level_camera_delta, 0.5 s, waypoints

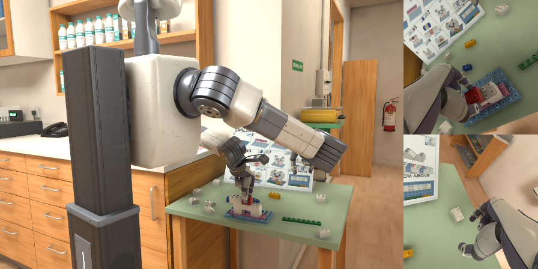R 391 311 1144, -1 100 3, 98 0 18, 32, tips 15 15 124, 15 79 125, 7 44 74, -10 40 66, -21 39 60. L 154 378 1028, 0 100 0, -46 0 -89, 16, tips 16 -26 124, 15 -67 125, 6 -45 62, -10 -43 56, -22 -41 51. Base. Camera 447, 0 14 99, 100 3 0

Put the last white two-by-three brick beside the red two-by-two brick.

R584573532515566498501t500499500i500500500m500500500r500500500l500500499 L492458538499480498515t500510500i500491500m500501509r500502508l501502506 B500500500
